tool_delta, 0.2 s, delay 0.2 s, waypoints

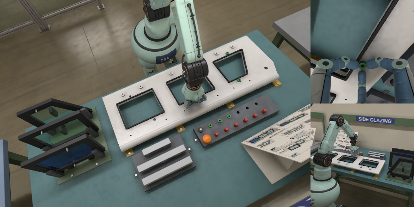R 84 810 428, 0 100 0, 40 0 -91, 18, tips 0 -17 132, 15 8 132, -15 8 132. Base. Camera 866, -10 88 47, 99 11 0

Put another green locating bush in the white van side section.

R502502491500500499506t500495500i504502500m496502500
